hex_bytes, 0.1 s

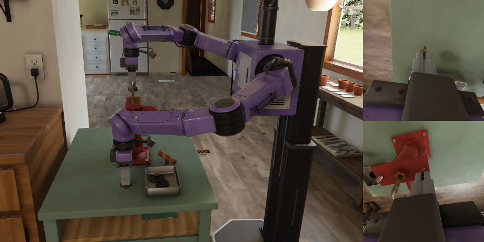R -200 313 1324, 0 100 0, -13 0 99, 4. L -180 558 967, 0 100 0, -13 0 99, 4. Base. Camera 616, 1 33 94, 100 -2 0

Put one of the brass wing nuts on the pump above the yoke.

7FF80182A800800800FFF800800800800800800FFF800800800
